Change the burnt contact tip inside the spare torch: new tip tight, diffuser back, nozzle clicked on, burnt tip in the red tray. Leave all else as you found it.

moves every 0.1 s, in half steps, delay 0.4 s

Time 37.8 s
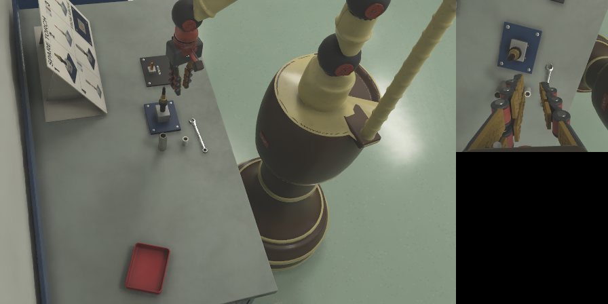C557 R506808500500600499594500535022e588676511

R482498509500606500500
R481500511500600500500
R485508510501584502500
R490516507503564501500
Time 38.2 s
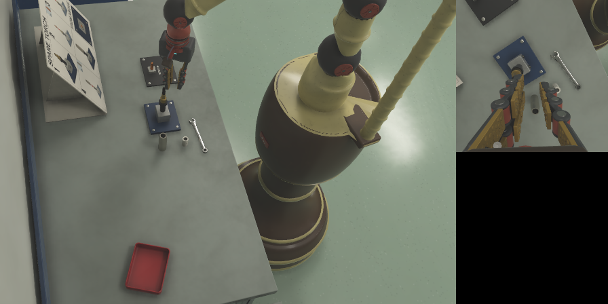C557 R501808502500600500590500457022e584677512

R495524503500538500500
R498534501500518500500
R503538501
R503532501501502502478
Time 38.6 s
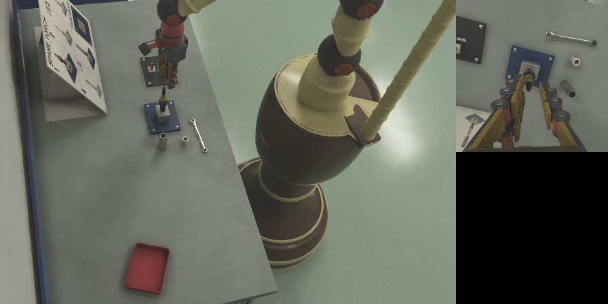C557 R497810504500600500543500410022e581679512

R502516499
hold
hold
hold
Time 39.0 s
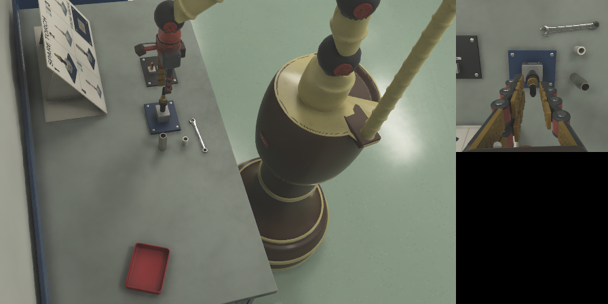C557 R496818504501600500531500405022e576682512

hold
hold
hold
hold
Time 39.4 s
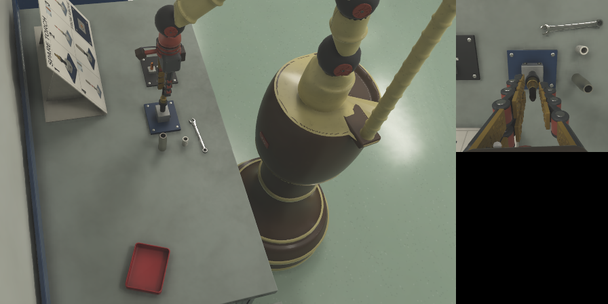C557 R496819504500600500531500405013e576682512

hold
hold
hold
R501496504500450500500
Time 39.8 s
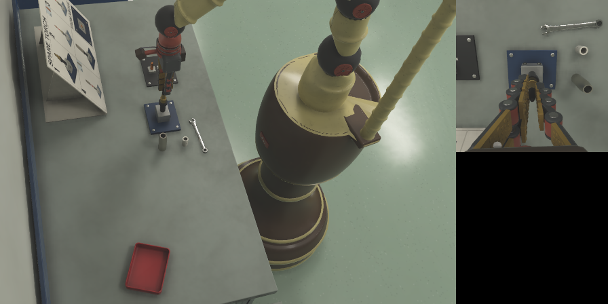C557 R496819504500600500531500405008e576682512

R500496507498400501500
R497496507498380501500
R496496505500380500500
R495496503500378500500
R494496502498378501500
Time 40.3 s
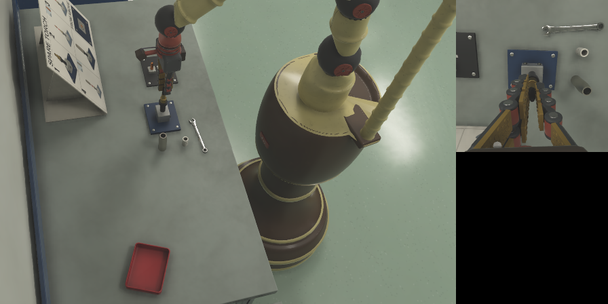C557 R496819504500600500553500415008e576682512

R494496499498378501500
R495496496498380501500
R495496496498380501500
R496496493498378501500
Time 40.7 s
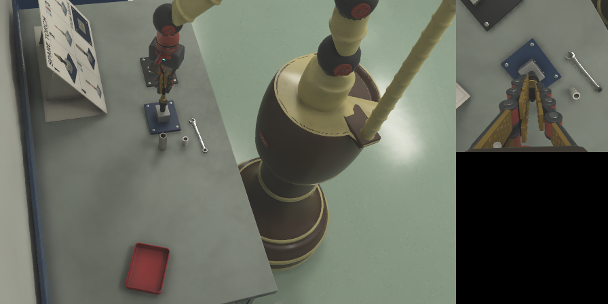C557 R495819505500600500599500489008e574683512

R497496492498378501500
R499496491498380501500
R502496492498380501500
R503496491498378501500
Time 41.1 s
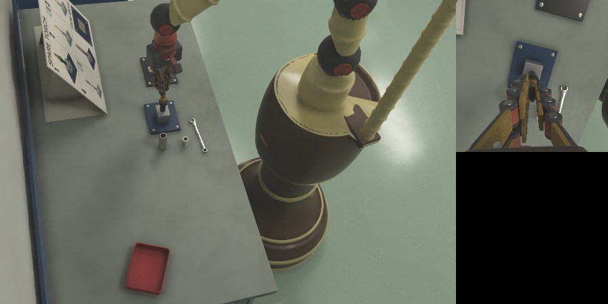C557 R493819505500600500571500570008e573683512

R506496491498378501500
R507496493497380499500
R510496493499380498500
R511496495499380498500
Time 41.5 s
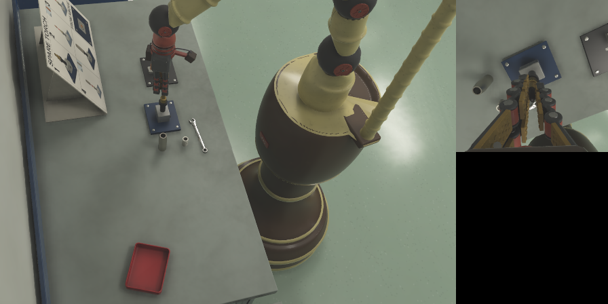C557 R492819503500600500489500599008e573683511

R512496497498378501500
R513496498497378499500
R512496499499380498500
R513496501500380500500
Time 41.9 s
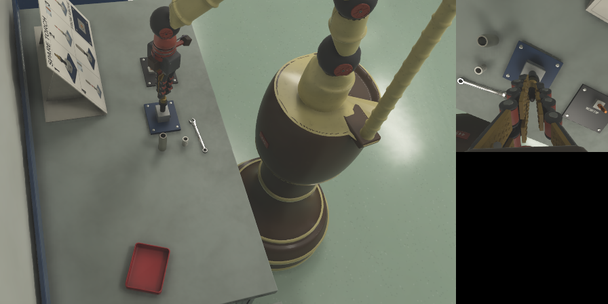C557 R493819502500600500416500554008e574683510

R512496504500378500500
R511496505500378500500
R509496506500380500500
R507496507500388500510
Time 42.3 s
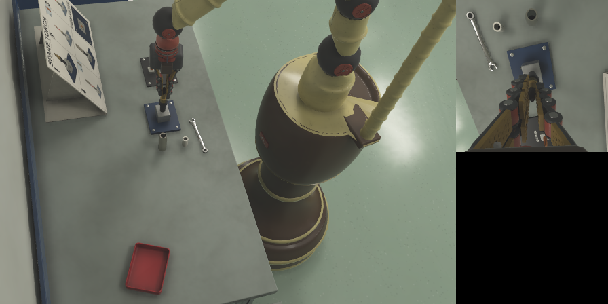C557 R495819501500600500405500468008e576682511

R506496506500428500500
Re484498498
R503496501500496500500
hold
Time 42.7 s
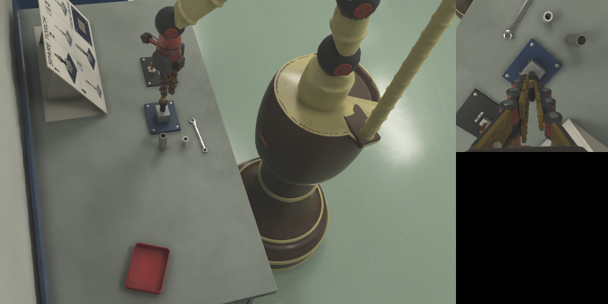C557 R496819503500600500466499406008e577682511

hold
R503498501
hold
hold
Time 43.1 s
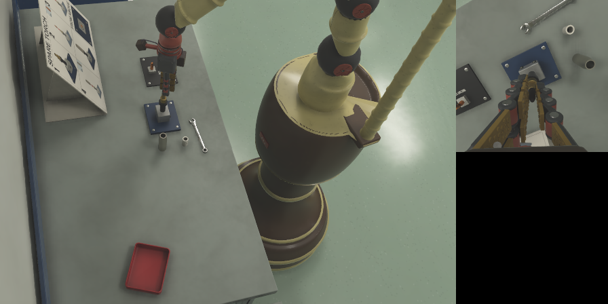C557 R497819503500600499487499401016e576681511

hold
hold
hold
R501498502
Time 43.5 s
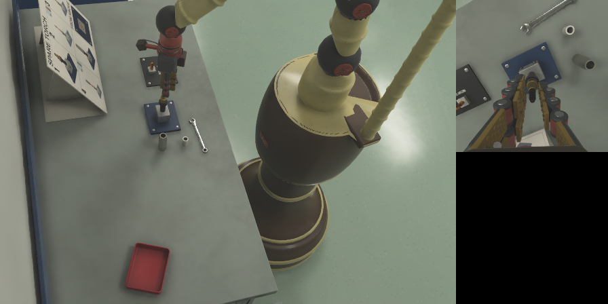C557 R496819503500600500487500401018e576681511

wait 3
R499496498502550499500
R497496495502600499500
R496498493500620500500
R498498494500620500500
R498496497500622500500
R496496498502622499500
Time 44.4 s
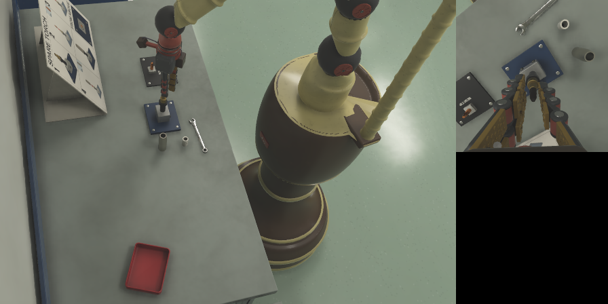C557 R496819503500600500453500412018e575682511

R496496501502620499500
R496496501501620502500
R497496502501622502500
R497496502500622500500
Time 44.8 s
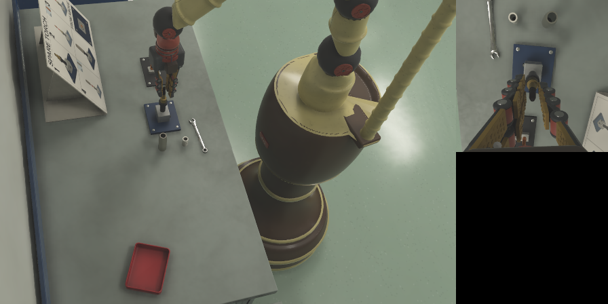C557 R495819502500600500402500482018e574682511

R496498505500622500500
R497498507502620499500
R500498507502620499500
R502496506500622500500
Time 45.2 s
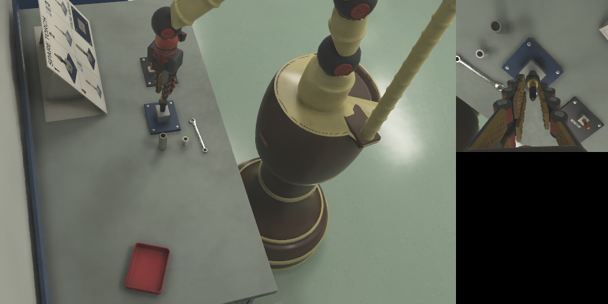C557 R493819502500600500424500565018e574683511

R504498507500622500500
R504496507500620500500
R506496506500620500500
R506496506500622500500
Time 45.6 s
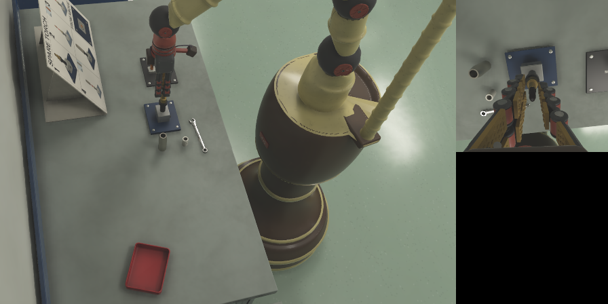C557 R493819503500600500504500600018e573683511

R508498504502622499500
R507498503502620499500
R508498502500620500500
R509496499500622500500
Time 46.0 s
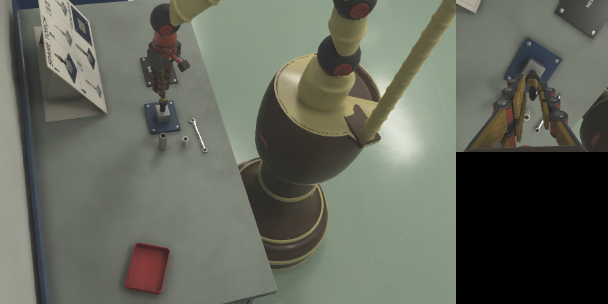C557 R493819504500600499581500559018e574683512

R509496499502622499500
R508496497503620501500
R507496496503620501500
R507496496500614500482
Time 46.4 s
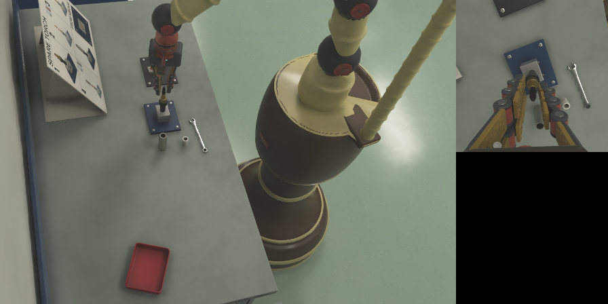C557 R495819505500600499597499474018e575682512

R505498497500572500500
R504498499500526500500
hold
hold
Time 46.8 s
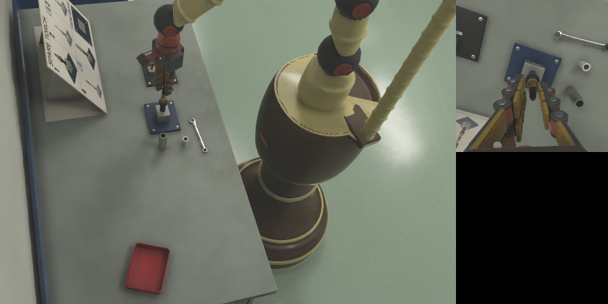C557 R496819504500600500542500409018e576682512

hold
hold
hold
hold
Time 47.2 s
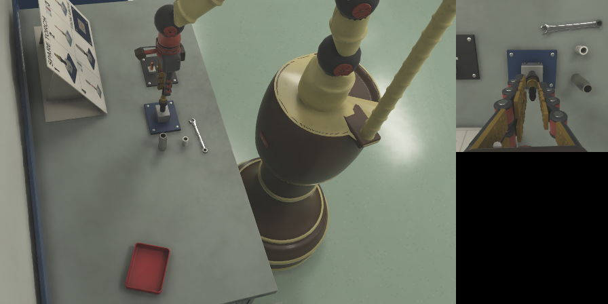C557 R496819504500600500531500405011e576682512

hold
R501496502500492500500
R499496503500450500500
R498496504498406501500
